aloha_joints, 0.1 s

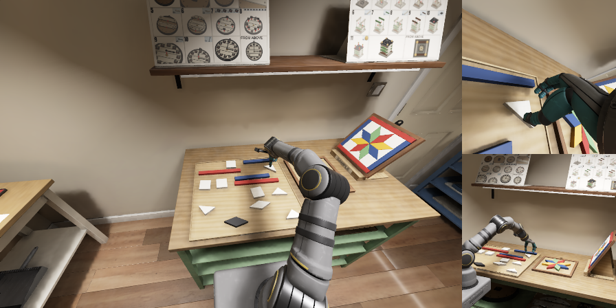R joints 38 49 41 76 -70 46 69, 628 -164 55, 0 0 -100, 75 -67 0, 43, tips 13 11 104, 20 67 105, 6 67 106. Torso joints 513. Base. Camera 25 148 645, 76 -10 -64, -12 -99 0
[0.659, 0.851, 0.708, 1.320, -1.218, 0.811, 1.198, 0.54, 0.013, 0.011, 0.104, 0.020, 0.067, 0.105, 0.006, 0.067, 0.106, 0.513, 0.000, 0.000, 0.000]

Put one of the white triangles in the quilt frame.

[0.647, 0.854, 0.705, 1.317, -1.220, 0.814, 1.206, 0.54, 0.013, 0.011, 0.104, 0.020, 0.067, 0.105, 0.006, 0.067, 0.105, 0.513, 0.000, 0.000, 0.000]
